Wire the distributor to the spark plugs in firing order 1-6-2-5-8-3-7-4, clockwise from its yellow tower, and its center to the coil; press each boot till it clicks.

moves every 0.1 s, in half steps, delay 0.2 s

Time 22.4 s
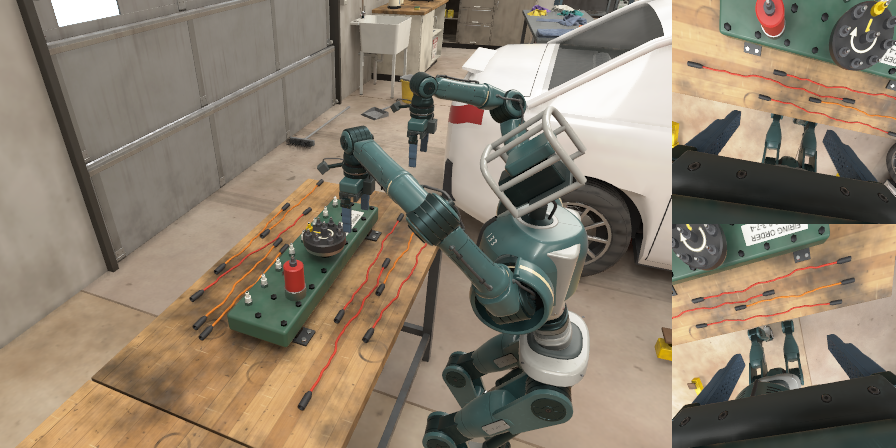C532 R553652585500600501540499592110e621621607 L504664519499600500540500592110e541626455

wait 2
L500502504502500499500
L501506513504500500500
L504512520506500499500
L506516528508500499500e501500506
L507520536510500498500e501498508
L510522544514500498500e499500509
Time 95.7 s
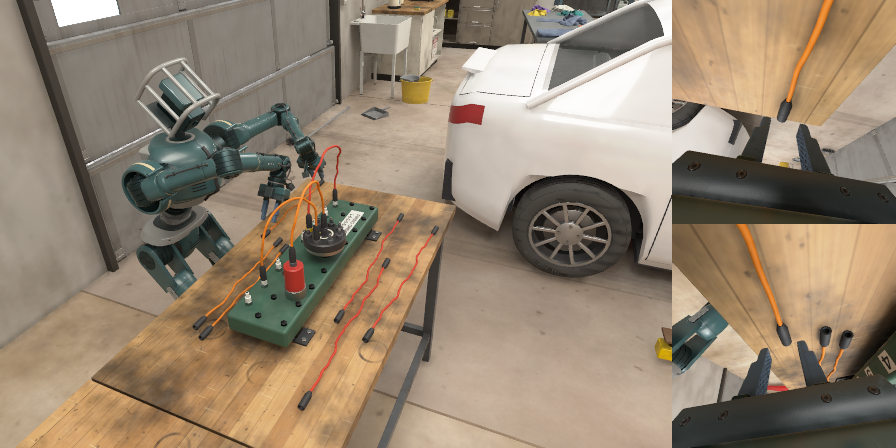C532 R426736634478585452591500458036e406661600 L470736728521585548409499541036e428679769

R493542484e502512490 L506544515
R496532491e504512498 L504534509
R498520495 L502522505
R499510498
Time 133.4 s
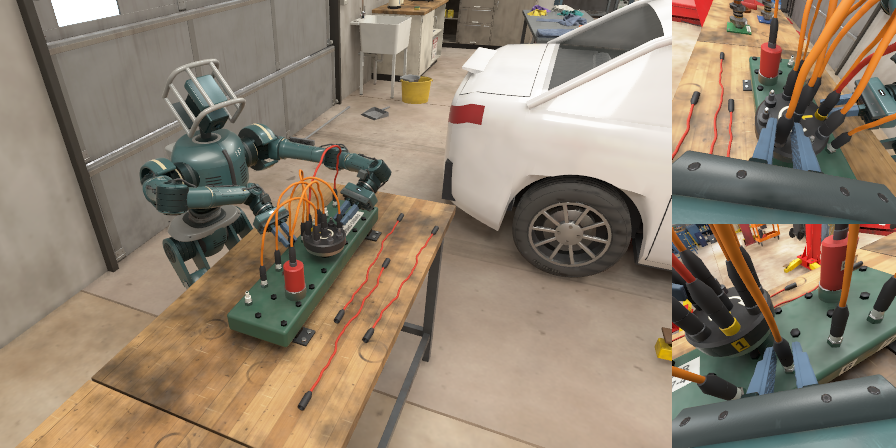C532 R455715568563549440431500428027e378661546 L493699573440549437428500569025e490689671

R497500503 L501498502
R489494512 L510492512
R479486521 L522484526
R466478532501498504500e495474510 L532476549502500496500
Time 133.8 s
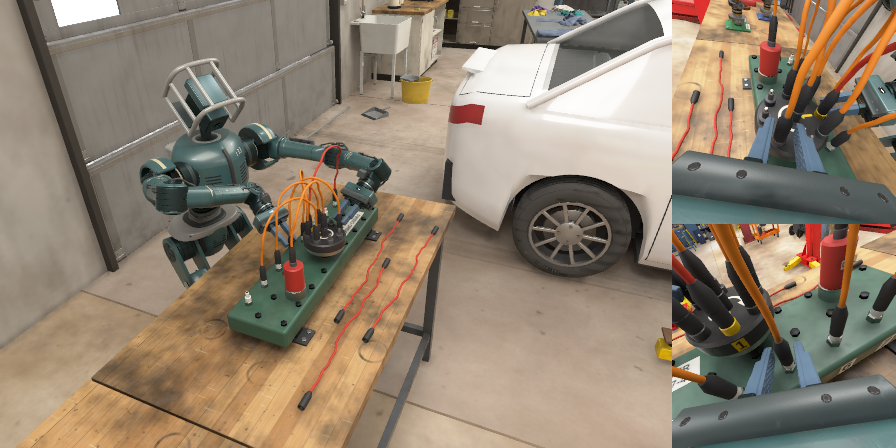C532 R454715568562550440431500428027e377661546 L494699573440550438428500570027e490687671

R460478537503498513500 L537472571505500488500
R468488527508494525500 L526476594510502475500
R481504514513492536500 L516482610515504466500
R484512503514488544500 L511488623519506460500e509466603
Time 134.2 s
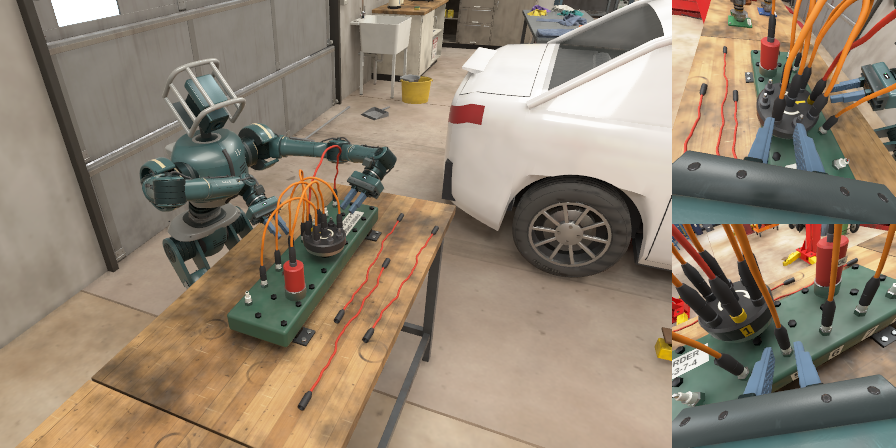C532 R447711574560555442432497427027e376656547 L500694585443555439428503570027e492685677

R481516503514486546500 L513486629519506457500e502464601
R471518504515484545500 L518484632519508457500e494468597
R463518503515482542509 L520482631519510460509e489470586
R456522501514482541500 L517482630519510460500
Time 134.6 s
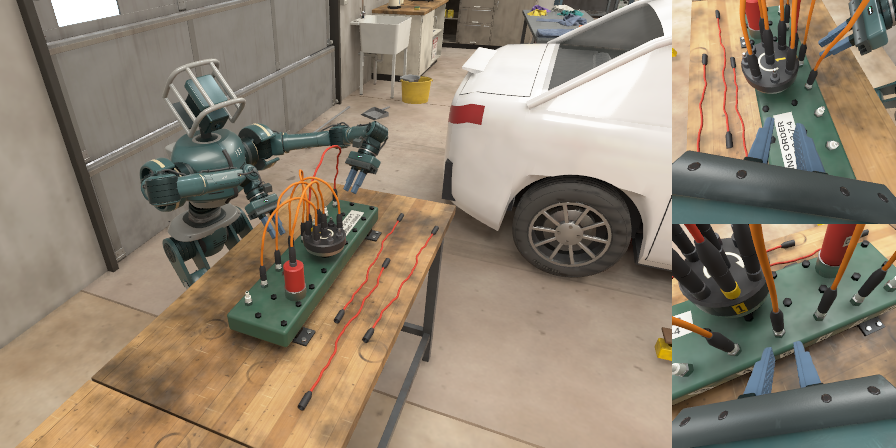C532 R443713575544576453441485420027e372655546 L503690611460576449433514573027e494678698

R452526499514482541500 L507482631519510457500
R448526500514480541500 L490480630519510457500
R445526500515480542500 L471482623519510460500
R443524499514480541500 L449488610520510462500
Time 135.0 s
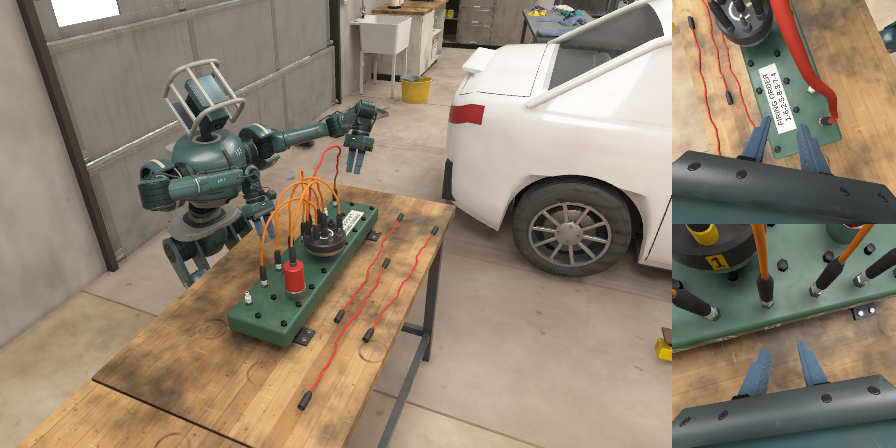C532 R434718576524591466458478412036e368656543 L505686638483591462444523579036e491674717

R442524500514480541500e491510492 L432494593521510463500
R442522500513480539500 L423502561522510468500
R442522497514482538500 L421510528525510473500
R434524496514480541500 L422522496531512471500e513466463
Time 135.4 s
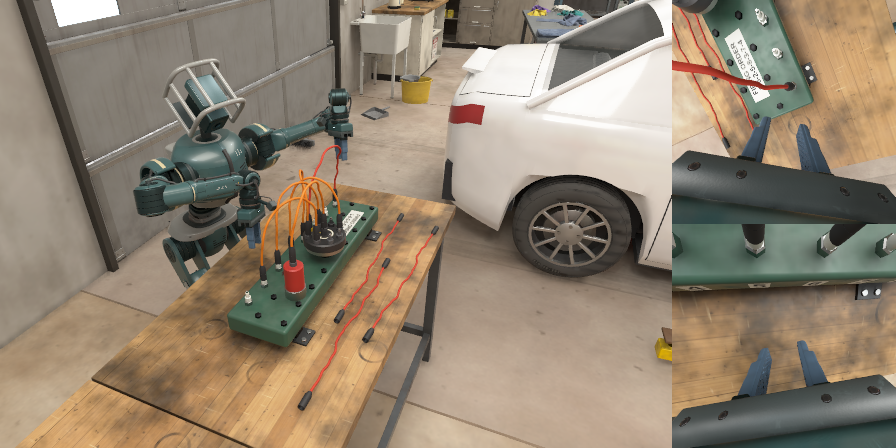C532 R422723576500598478479479405036e365659541 L494684659507597475456525586036e484674733

R424526497515478545500 L425530475535514467500e517440437
R416526498516476547500 L434532467535512464500e515424419
R416526498515476545500 L449532468534512463500e508422408
R425522499514478541500 L461530473529510467500e500428411
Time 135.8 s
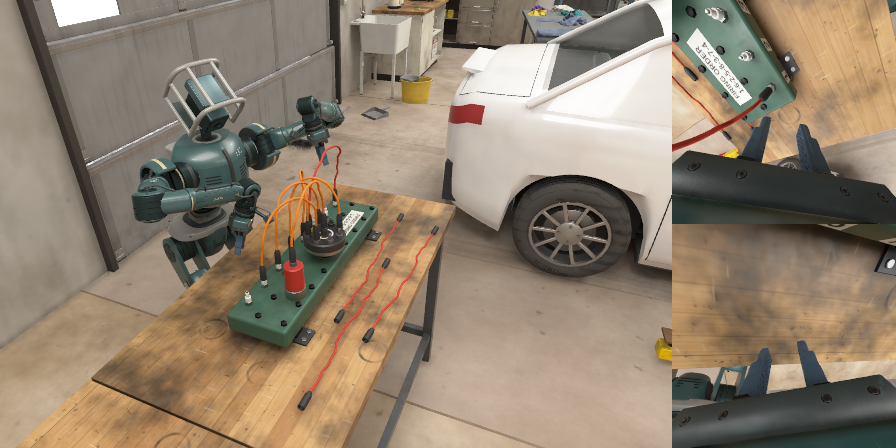C532 R407728575473595487499486401036e363663539 L478689658528596495468514594036e486668728

R438518498512482535500e502508499 L468524478523508472500e492434420
R456512498509488526500e503494503 L476516484517506480500e488448439
R473508499506492516500e504490505 L484510490512504487500e488464458
R487502500504496507500e503494503 L493506495e493484480
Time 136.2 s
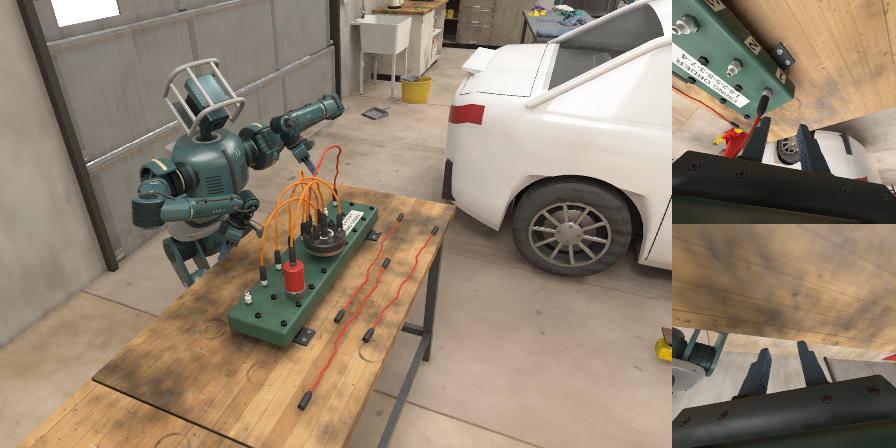C532 R393732575449585490516498401036e362667538 L470694652549586511476502597036e486652710

R496500501500498503500 L499502498502502499500
R500500500 L500502500
hold
hold
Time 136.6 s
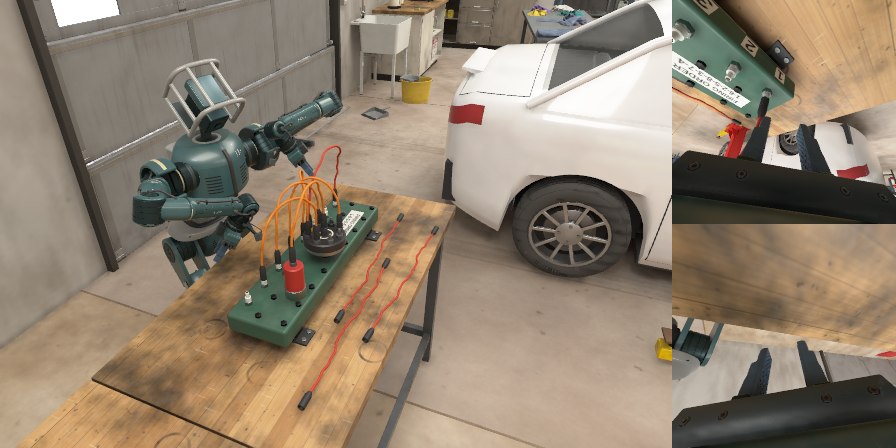C532 R390733575445583490519501402036e363665538 L468695651553584513477499597036e484647704

B496502496
B489506489
B481512480
B475517472
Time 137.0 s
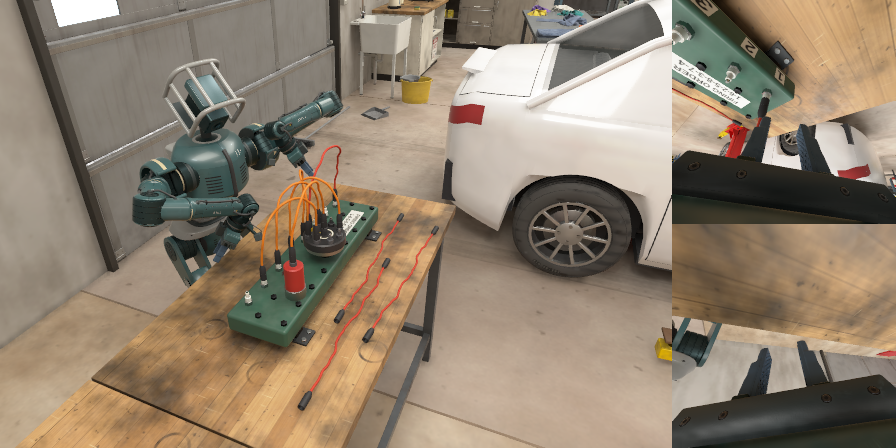C532 R389733576445583490518501402036e362665539 L468696651553584513478499598036e484647704

B468522464
B462527456
B456531450
B451534445
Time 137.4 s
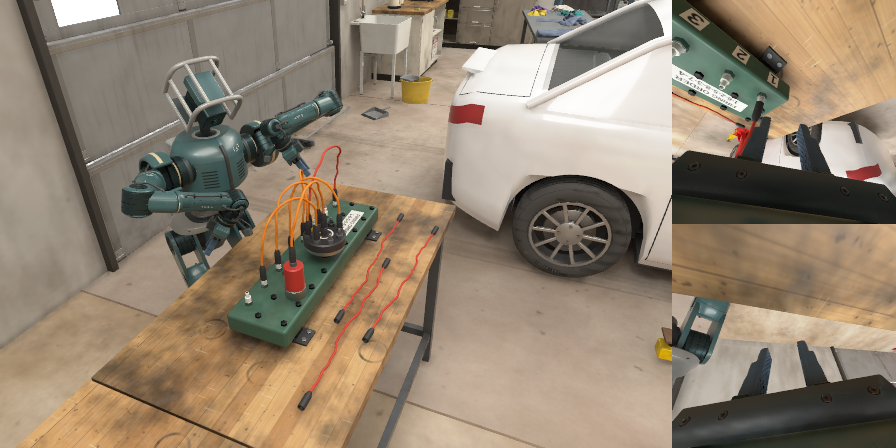C532 R378733587444583495509501400036e350665551 L463696656554584508487499599036e484647707

B448537440
B445540436
B443542434
B441542433
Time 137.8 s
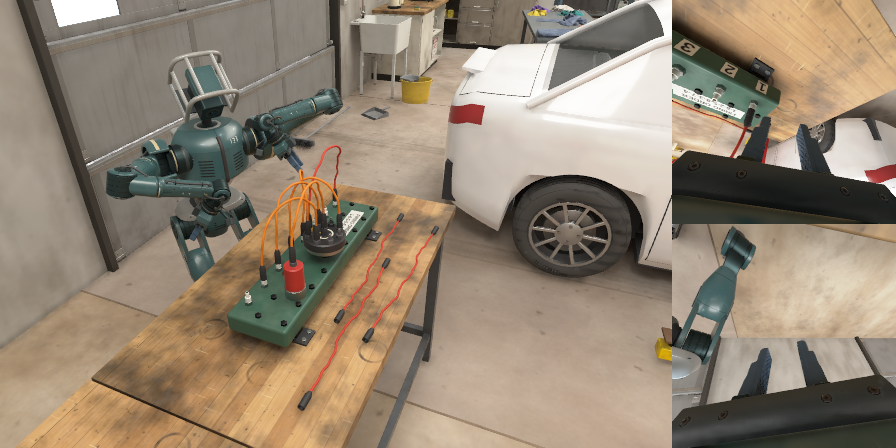C532 R361733612444583504493500400036e328665579 L456695666555584499503499600036e485647712

B441542432
B442542432
B443541434
B446539438
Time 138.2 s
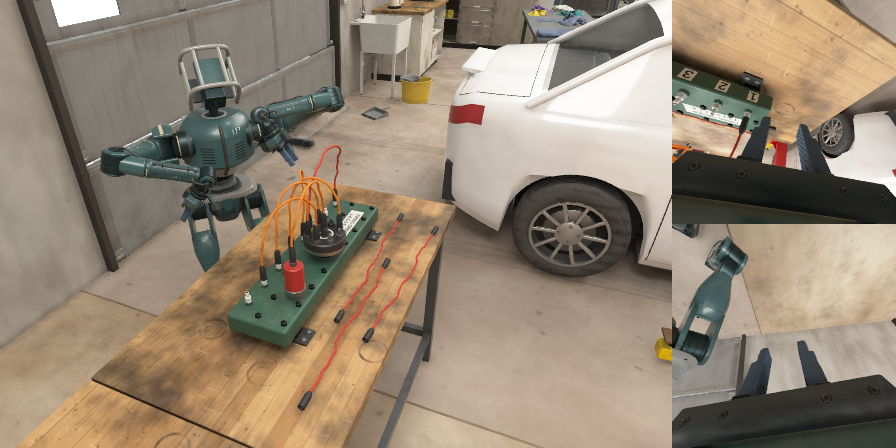C532 R345733644446583515473500404036e307665618 L449695678554584489523499597036e487647718

B449537442
B453534446
B457530451
B463525458
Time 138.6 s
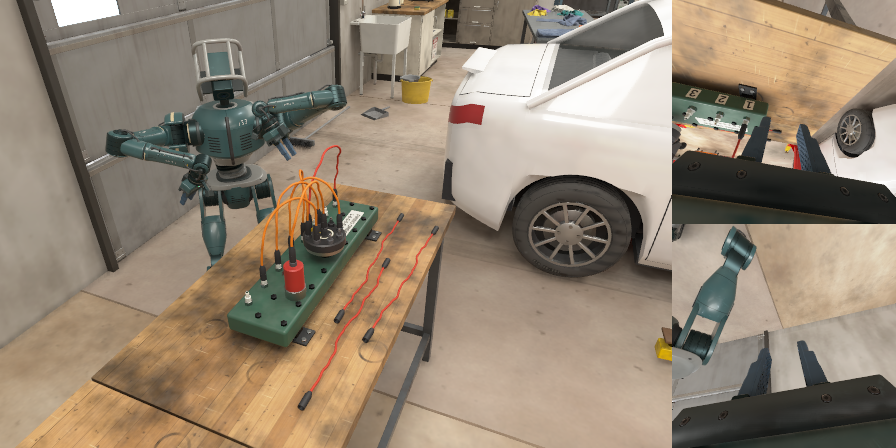C532 R337733676450583524457500410036e295665658 L446695691551584479540499592036e490647723

B470520466
B477516473
B484511481
B491506490
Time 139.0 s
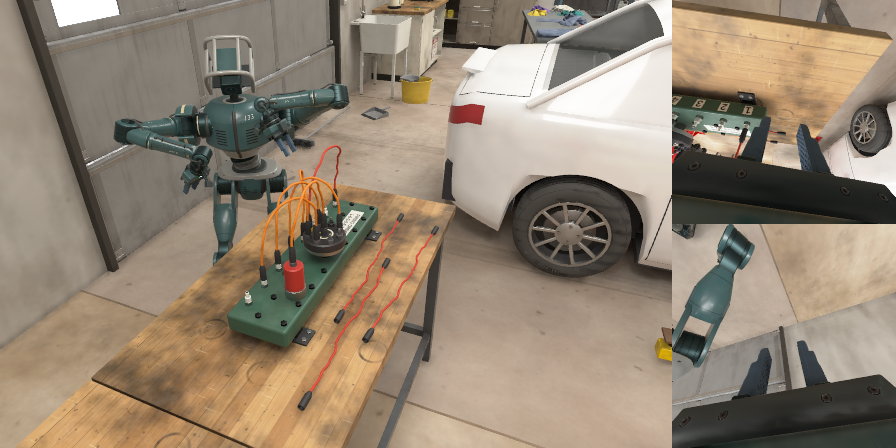C532 R335733697453583530447500415036e290665687 L445695699548584473550499586036e492647727

B496502500
B497504509
B493509518
B488515527
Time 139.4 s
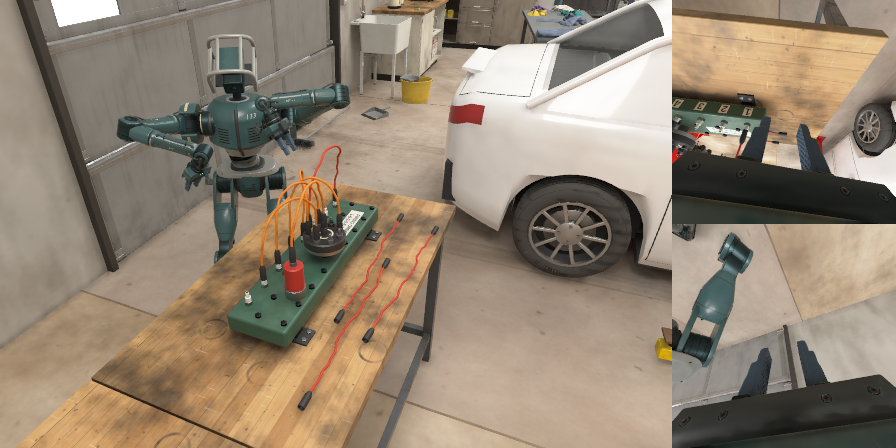C532 R336733702454583531445500417036e290665695 L445695702547584472552499585036e493647728

B483519536
B479524545
B476527552
B473530558
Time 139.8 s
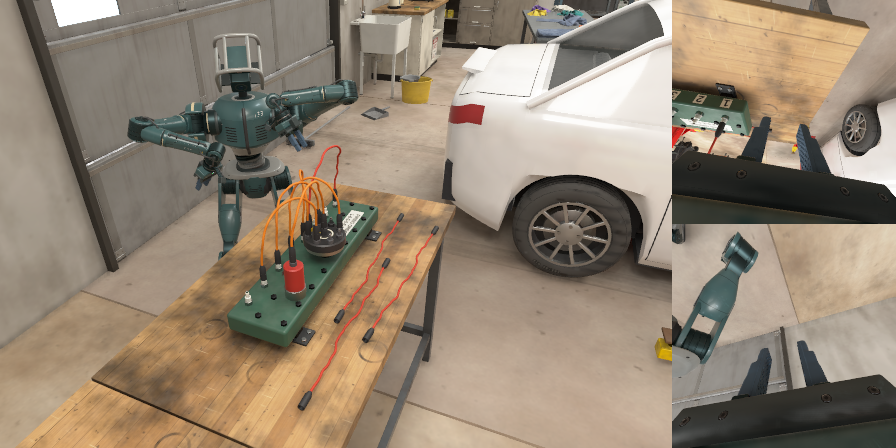C532 R348733704451583527452500412036e301665693 L457696713550584477545499590036e501647741

B471533563
B469535567
B467536570
B466536572
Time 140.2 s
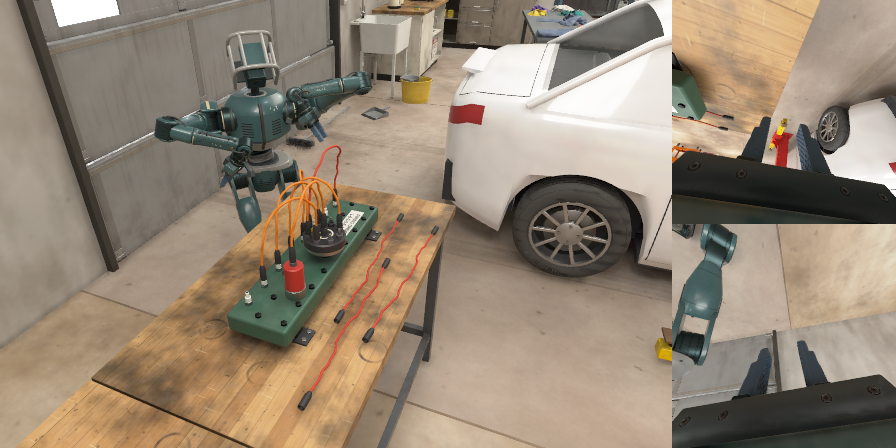C532 R373733712447583518468500405036e328665693 L479695740553584485528499596036e517648773

B467536572
B468535570
B469534568
B470533564
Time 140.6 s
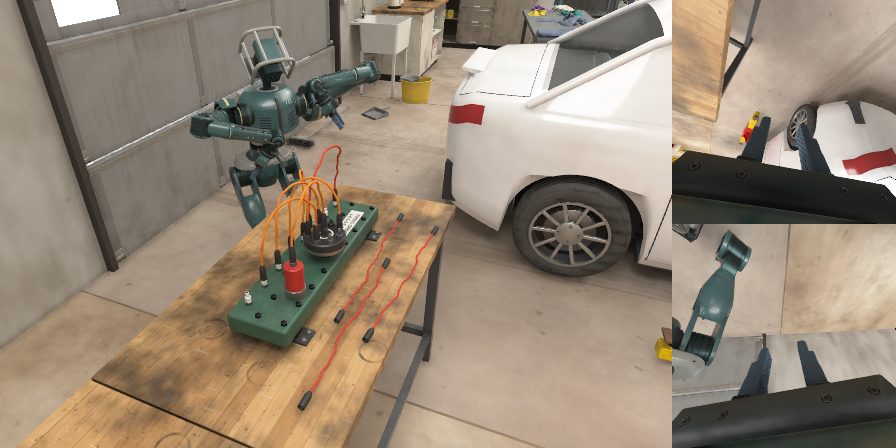C532 R401733727444583507488500401036e360665699 L498696777555584497508499600036e528648817

B473530559
B476527552
B480523545
B484519537
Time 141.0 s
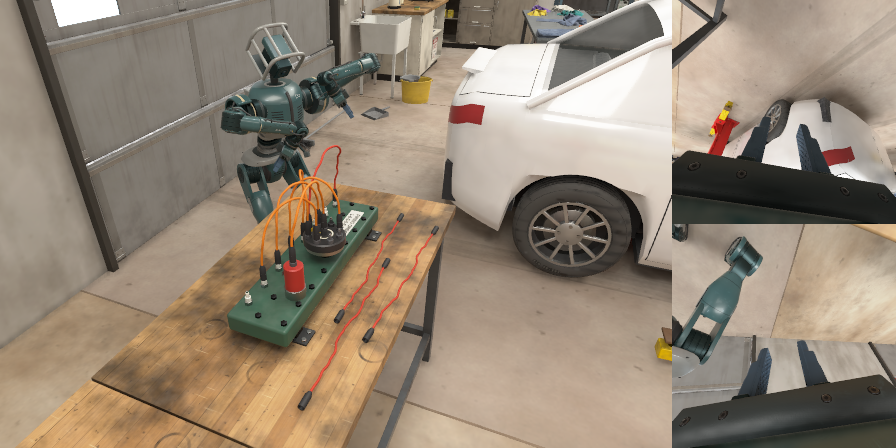C532 R421733745444583497507500400036e387665711 L508696811554584506490499599036e531648857

B488515528
B491510519
B496505509
B501502502
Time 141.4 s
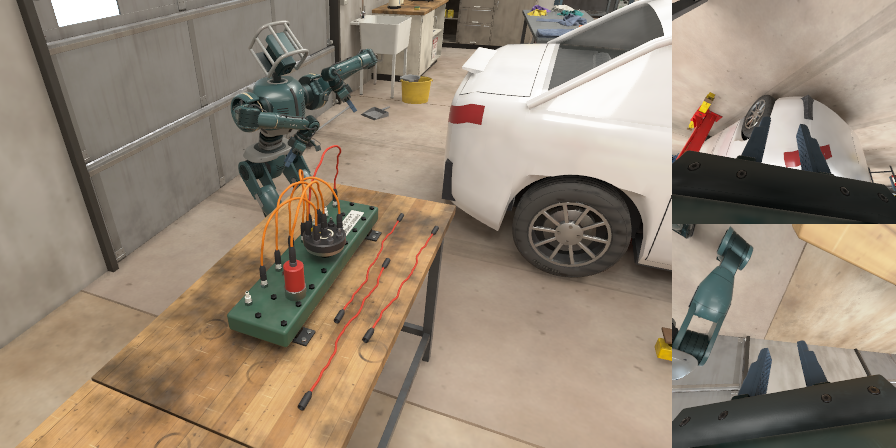C532 R431733756445583491517500401036e402665720 L511696831553584512480499598036e529648882

B506503499
B511506499
B516510499
B521514498
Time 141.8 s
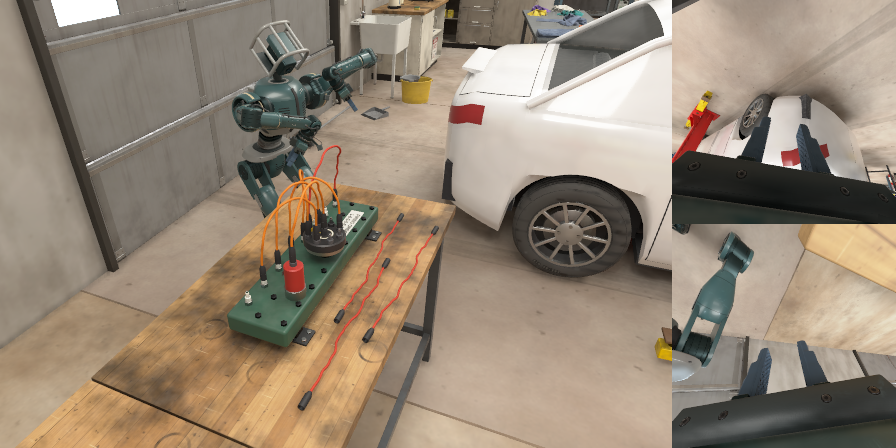C532 R433733757445583491517500402036e405665721 L513695832553584512479499598036e529647885

B526517497
B531519497
B535522496
B540524496
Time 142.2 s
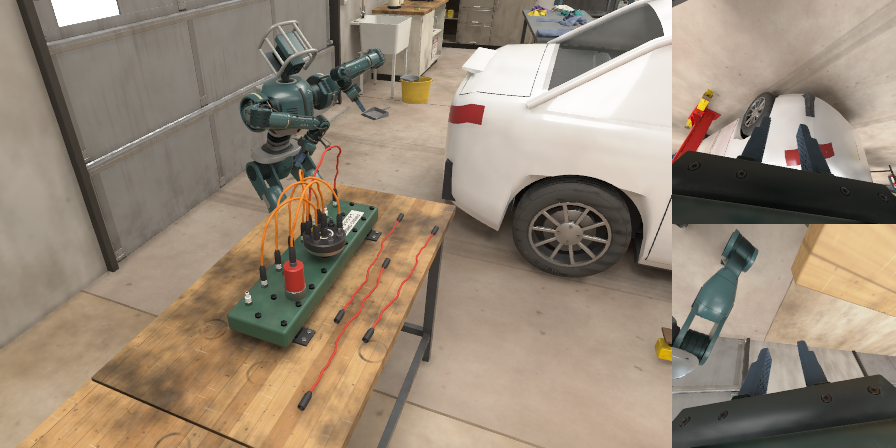C532 R444733755445583491517500401036e414665719 L524695830553584512480499598036e539647882

B544527495
B548529495
B551531495
B554533495
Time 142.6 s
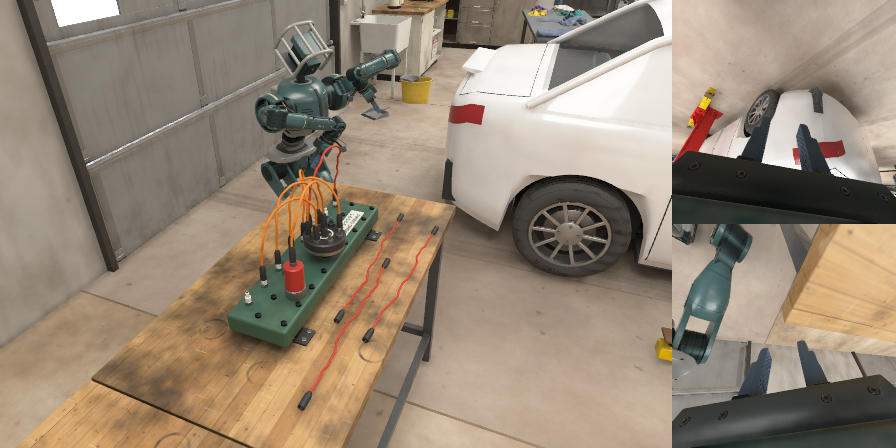C532 R463733751445583492515500401036e431665716 L543695824554584511481499598036e558647877

B557535494
B560536494
B562537494
B563538493
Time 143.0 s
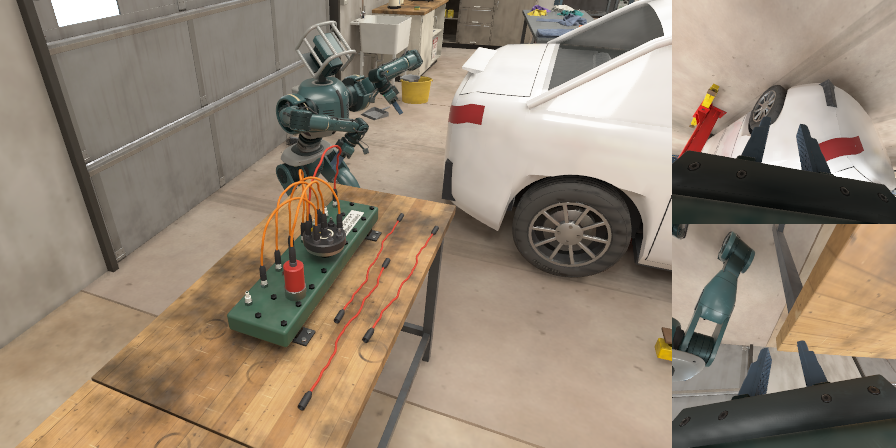C532 R488733745445583493514500401036e455665711 L569695817554584511483499598036e584647870

B564539493
B565540493
B566540493
B566540493
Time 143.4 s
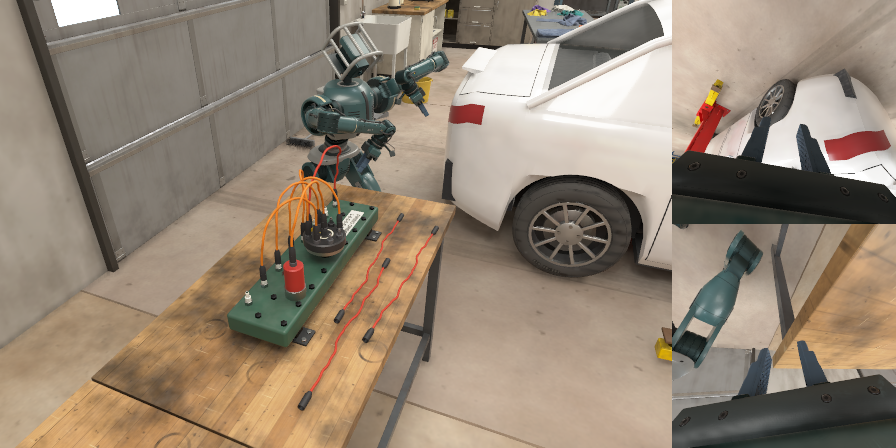C532 R516733738444583494512500401036e483665704 L599695808554584510484499599036e615647861

B565540494
B564539494
B563538493
B561537493
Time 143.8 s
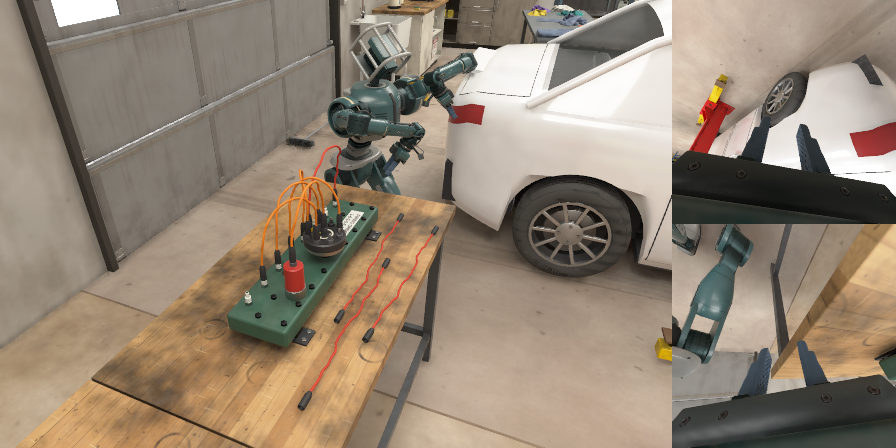C532 R546733729444583495510500400036e512665696 L631696799554584509486499599036e647647851

B559536494
B556535495
B554533495
B551530494
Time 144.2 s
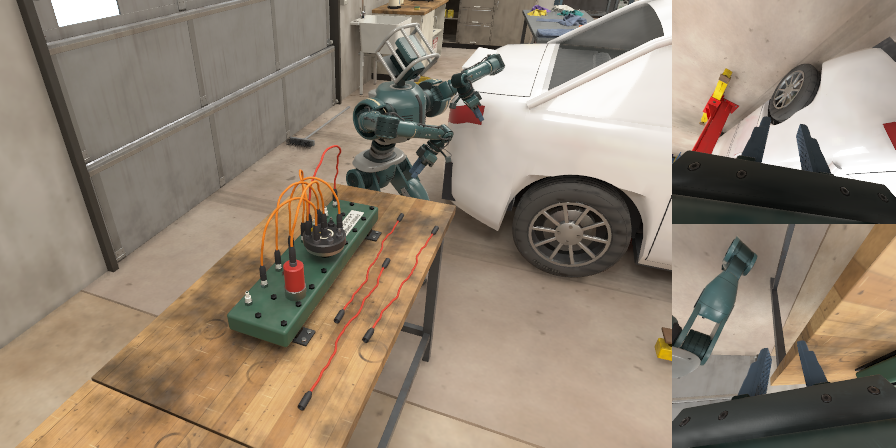C532 R573733721444583496508500400036e539665689 L659696789554584508488499599036e677647841

B547528495
B543526495
B538524496
B534521496
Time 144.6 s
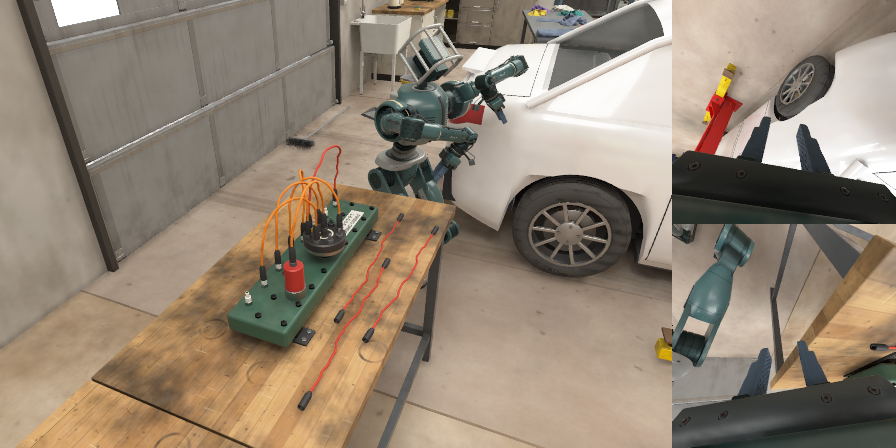C532 R595733714444583497507500400036e561665682 L682696780554584507490499599036e702648832

B530518497
B525515498
B520513498
B515510498
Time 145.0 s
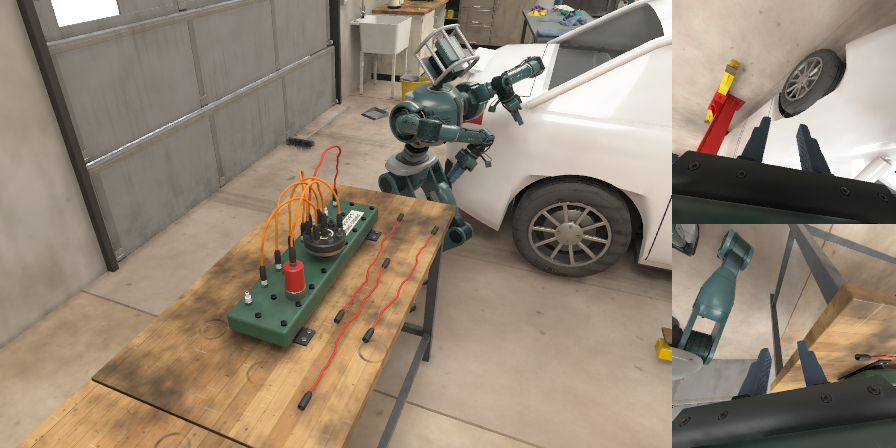C532 R610733710444583497506500400036e576665677 L697696775554584506491499600036e718648826

B510506499
hold
B502501498
B504503494
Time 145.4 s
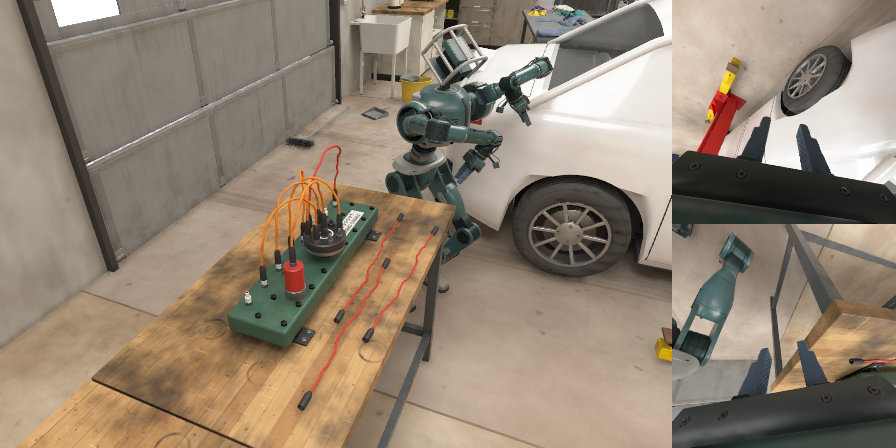C532 R616733708444583497505500400036e583665675 L704696772554584506491499600036e726648823

B508506488
B513508482
B517510477
B520512472
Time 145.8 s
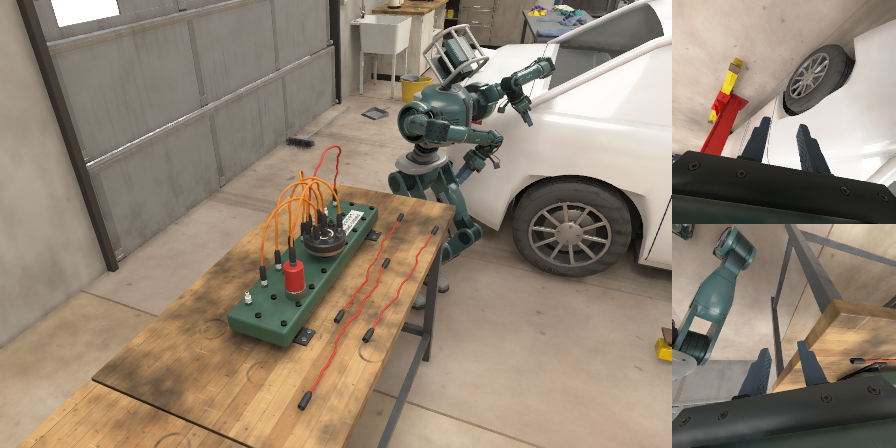C532 R616733707444583499503500400036e583665675 L705696770555584505493499600036e729647820

B523515466
B527517461
B531519456
B535520452
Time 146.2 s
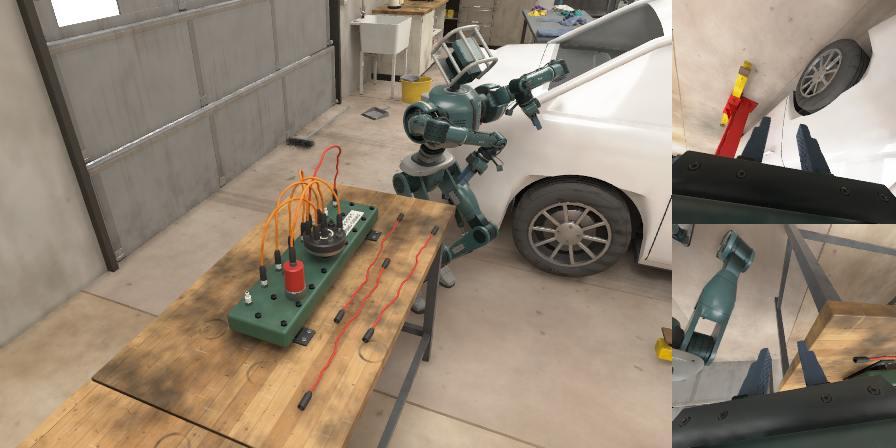C532 R618733703444583504494500400036e583665674 L712695758555584500502499600036e739647807

B538522447
B541524443
B544526438
B547527434
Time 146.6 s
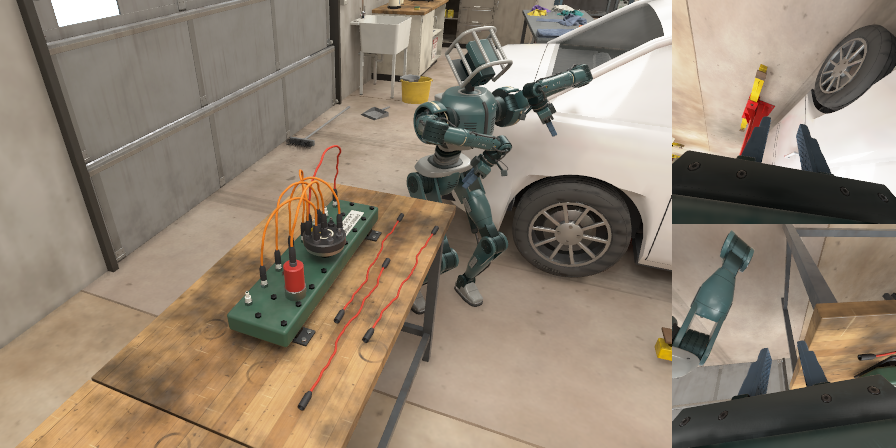C532 R621733697445583512480500402036e582665673 L722695737554584492517499599036e755647784

B550528431
B552529428
B554530424
B556532421
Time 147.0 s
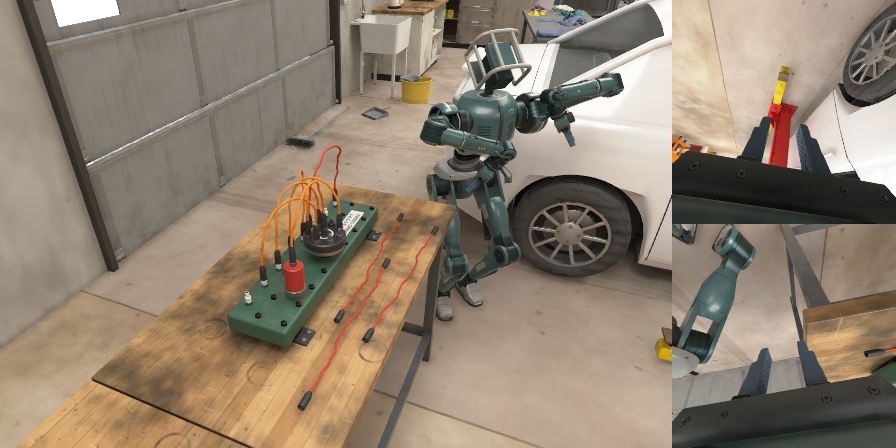C532 R623733688449583522461500408036e580665672 L730695708552584482535499594036e771647748

B558533419
B560533417
B562534415
B563534413
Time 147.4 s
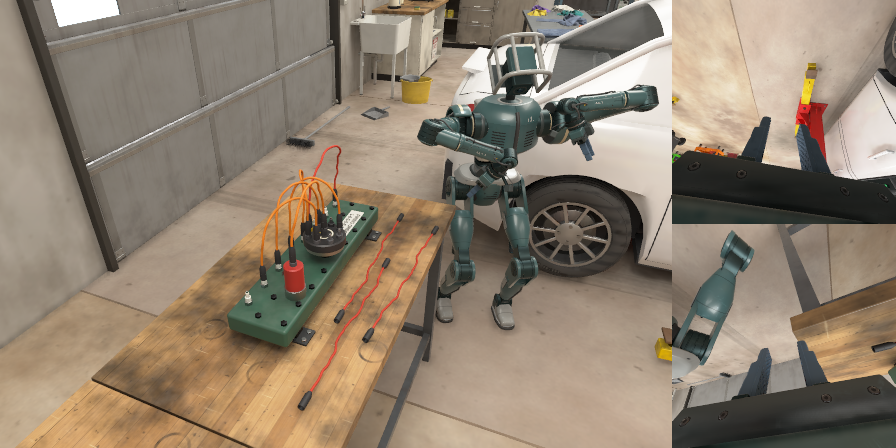C532 R623733677455583533441500419036e577665672 L732696672546584470556499583036e781647702

B564535412
B564535411
B565535410
B565535410
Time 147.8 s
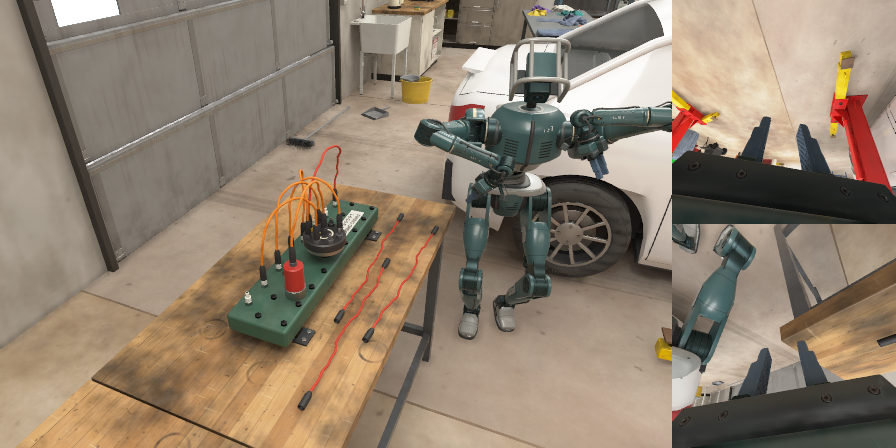C532 R619733665465583543423500437036e574665671 L724695632537584460575499566036e779647650

B565535410
B564535411
B564535412
B563535413
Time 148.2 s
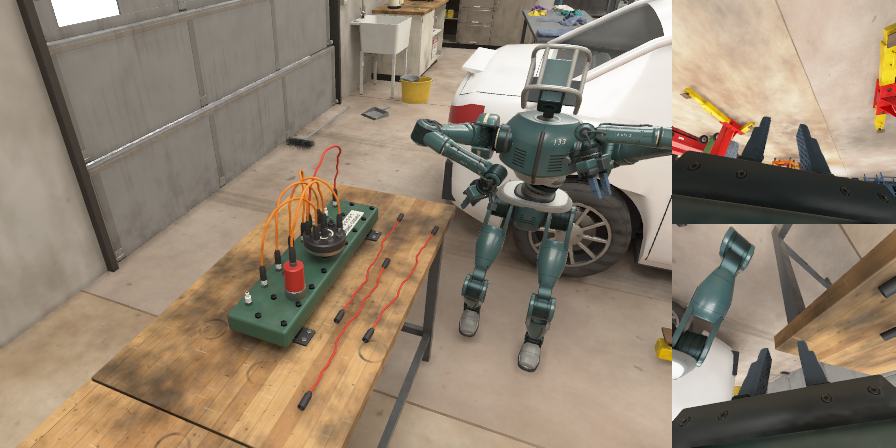C532 R613733654477583551409500459036e571665672 L705696595525584451590499544036e763647598

B562534414
B560533416
B558532418
B557532421
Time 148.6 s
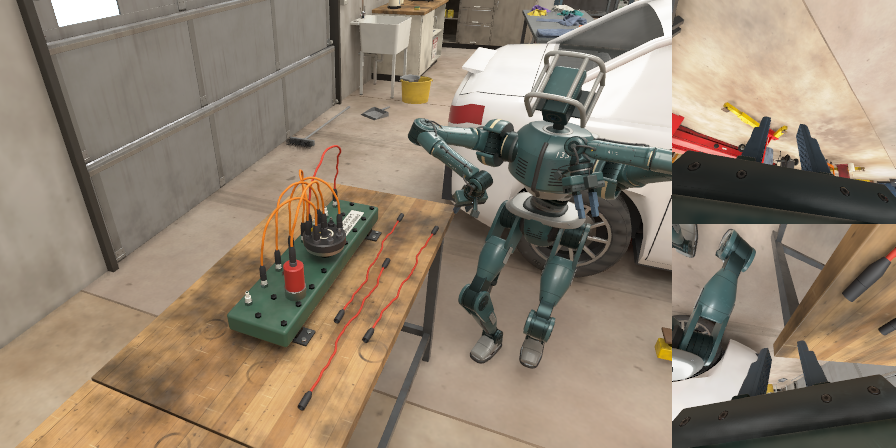C532 R605733645491583555401500483036e569665673 L679696565512584447598499520036e736647553

B555531424
B553530427
B550528430
B547527433
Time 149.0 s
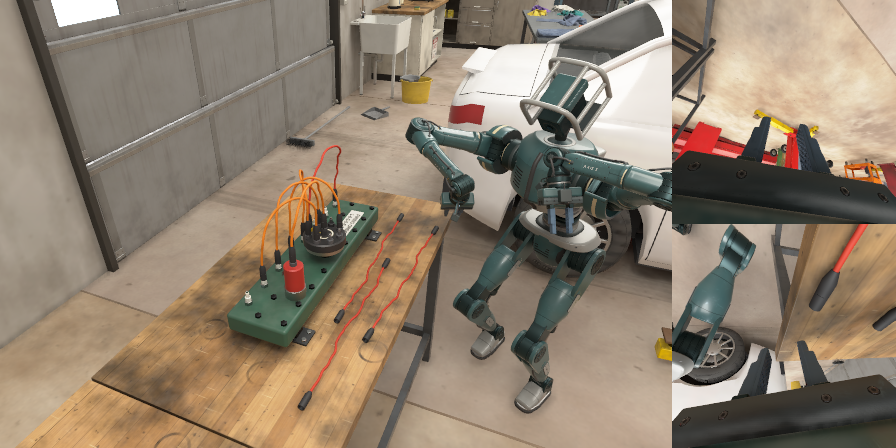C532 R595733639504583556400500506036e567665675 L650696545500584445600499498036e701647520

B544526437
B541524442
B538523446
B535521451
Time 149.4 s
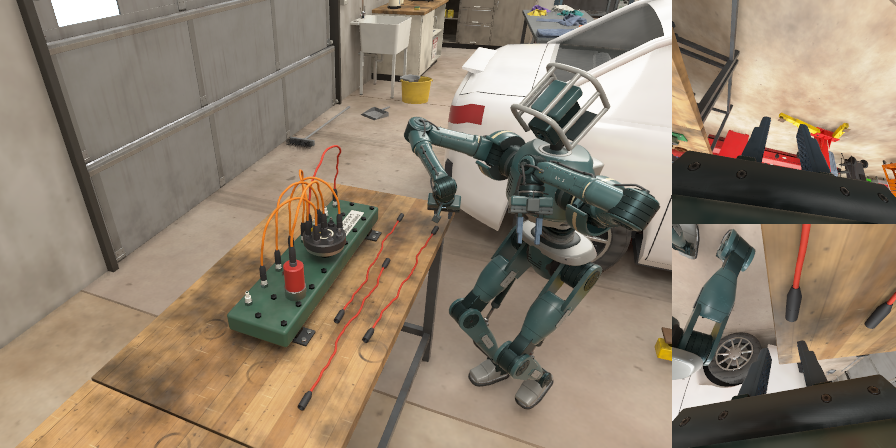C532 R587733637514583554403500525036e566665677 L622696533489584446598499479036e667647498

B532519455
B528517461
B524515466
B520513471
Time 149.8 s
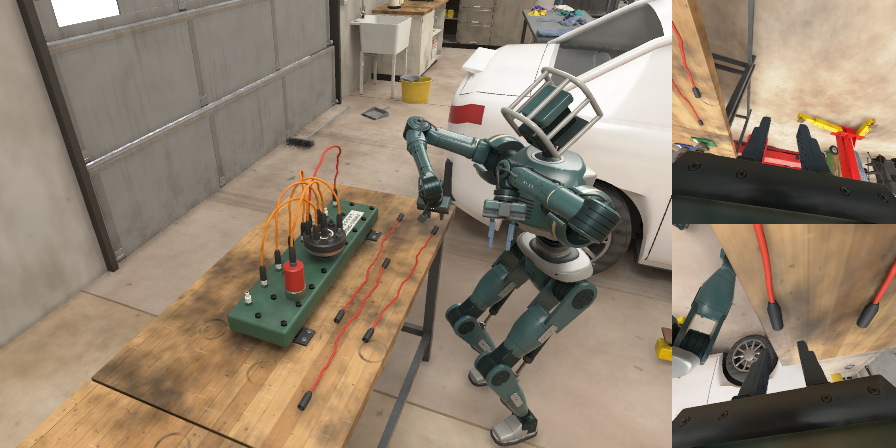C532 R580733635522583552408500539036e565665678 L601696528482584448594499465036e639647487

B517510476
B513508481
B509506487
B505503492
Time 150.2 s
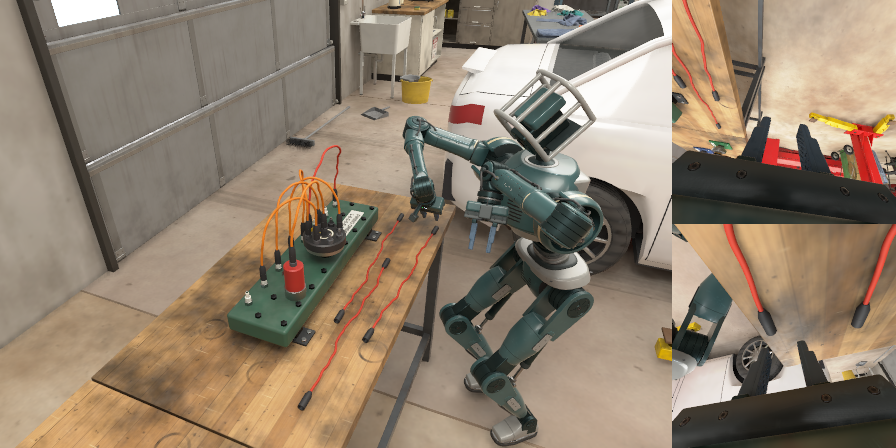C532 R576733635526583550411500546036e564665679 L588696526478584450591499458036e621647482

hold
hold
hold
hold
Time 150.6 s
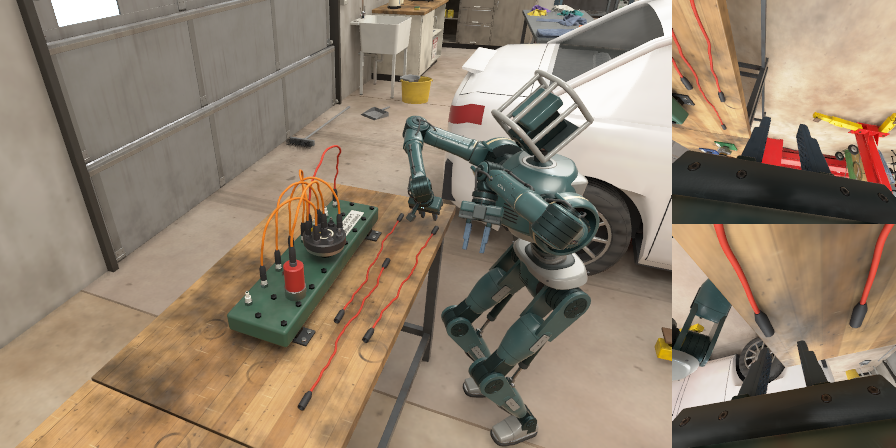C532 R575733635527583549412500548036e564665680 L585696526477584450590499456036e616647481

hold
hold
R500500498 L485508495e502498500
R501500494 L463518489502500498500e506494501
R502500490 L432530482504502499500e506490503
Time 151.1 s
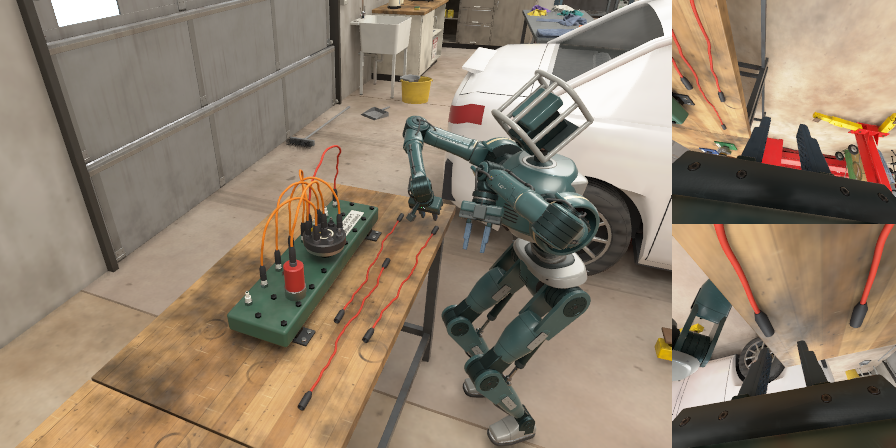C532 R575733635527583549412500548036e564665680 L585696526477584450590499456036e616647481

R502500488498500500500 L409540476504502499500e497490508
R502498486496500501500 L391548471504502499500e480506509
R503498484 L384554467504502499500e466526508
R503498484498500502500 L382558465504502499500e458536509
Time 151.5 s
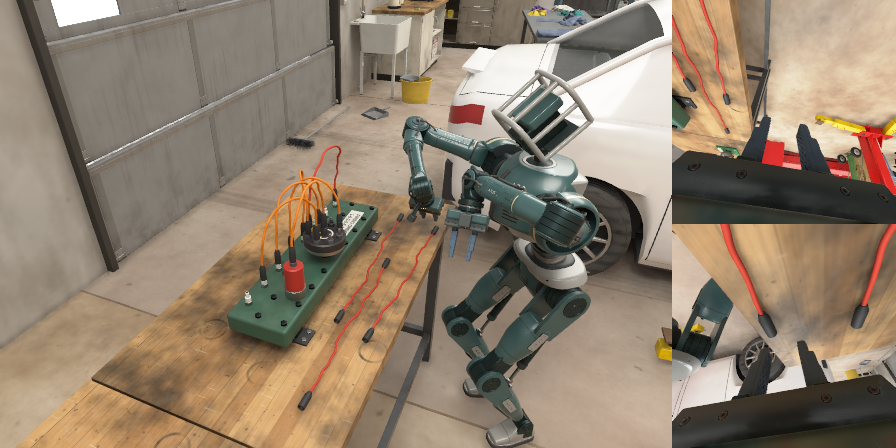C532 R576733634527583549412500548036e564665678 L573701523478585452589499455036e616646481

R502496486496500501500 L384560465504502501500e452544510
R502496490495500503500 L384558465502502502500
R503496492 L385558463
R504494491498500502500 L387556464
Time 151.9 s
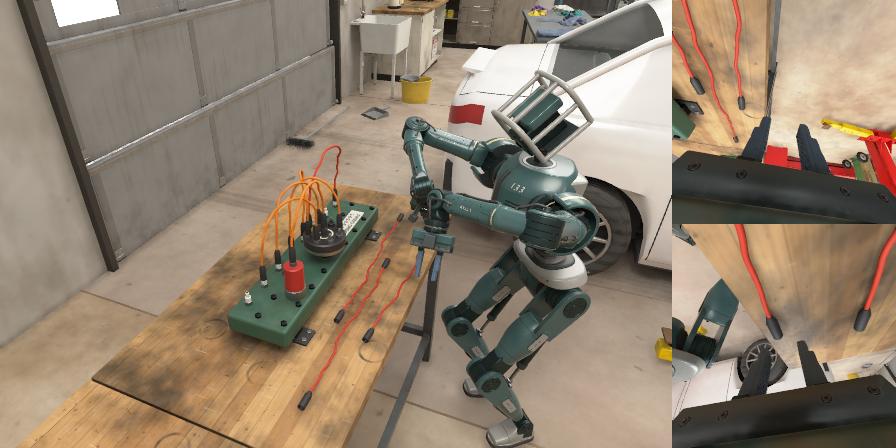C532 R576732630526585547412501547036e563665677 L549713516479587455589498455036e608652484

R505490485496500501500 L392554465502500502500
R507490483 L410548472
R507496483 L431542478
R506510489500498502500 L457536488e478520521
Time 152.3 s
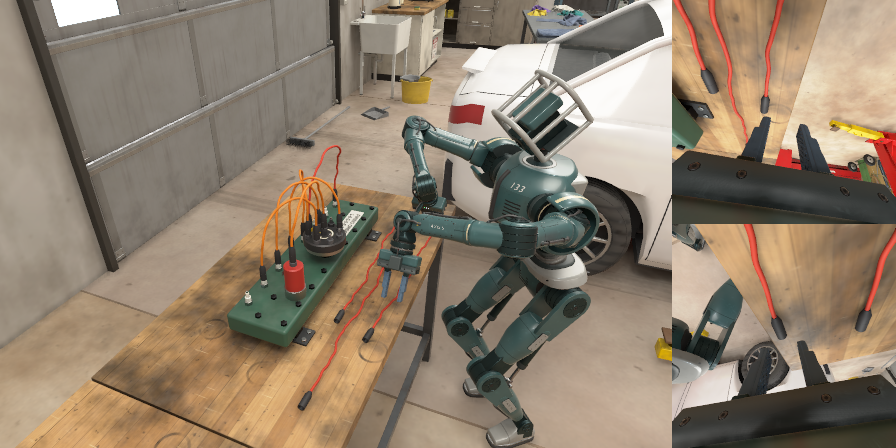C532 R577731628524586545412500547036e563664676 L526724508478587455589499454036e597662489

R503520494 L480532497502500502500
R502516500500500500500 L496520501
L500508502
R500502500
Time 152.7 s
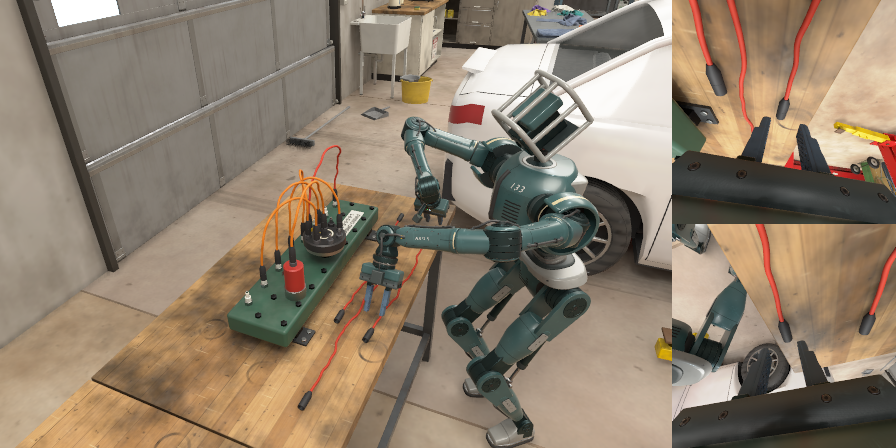C532 R578733626523587544411500547036e562664673 L516732504478587455589499455036e592667493

hold
R500502502 L500502498
R501510506 L495508493
R503520515500498500500 L491520484
R508534524500496500500 L486534475
